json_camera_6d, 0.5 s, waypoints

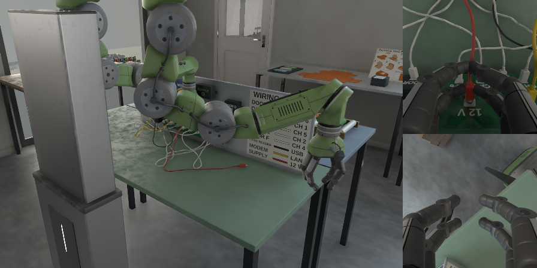R 340 138 940, 0 93 38, -100 3 -8, 24, tips 19 -20 147, 18 20 147, -18 20 147, -18 -20 147. L -53 -70 1572, 1 92 39, -74 -25 62, 0, tips 19 3 146, 18 -6 147, -18 -11 145, -18 12 145. Base. Camera 665, 0 -93 -37
{"right": {"position": [0.340, 0.138, 0.940], "rotation": [0.086, 0.375, -0.923, -0.996, 0.035, -0.079], "gripper": 0.024, "thumb": [0.019, -0.020, 0.147], "index": [0.018, 0.020, 0.147], "middle": [-0.018, 0.020, 0.147], "ring": [-0.018, -0.020, 0.147]}, "left": {"position": [-0.053, -0.070, 1.572], "rotation": [-0.672, 0.296, -0.679, -0.740, -0.252, 0.623], "gripper": 0.000, "thumb": [0.019, 0.003, 0.146], "index": [0.018, -0.006, 0.147], "middle": [-0.018, -0.011, 0.145], "ring": [-0.018, 0.012, 0.145]}, "base": [0.000, 0.000, 0.000]}

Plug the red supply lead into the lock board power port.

{"right": {"position": [0.340, 0.138, 0.940], "rotation": [0.086, 0.375, -0.923, -0.996, 0.034, -0.079], "gripper": 0.024, "thumb": [0.019, -0.019, 0.146], "index": [0.018, 0.021, 0.147], "middle": [-0.018, 0.021, 0.146], "ring": [-0.018, -0.021, 0.146]}, "left": {"position": [-0.047, -0.075, 1.579], "rotation": [-0.673, 0.328, -0.663, -0.739, -0.252, 0.625], "gripper": 0.000, "thumb": [0.019, -0.030, 0.121], "index": [0.018, 0.040, 0.108], "middle": [-0.018, 0.032, 0.113], "ring": [-0.018, -0.032, 0.113]}, "base": [0.000, 0.000, 0.000]}
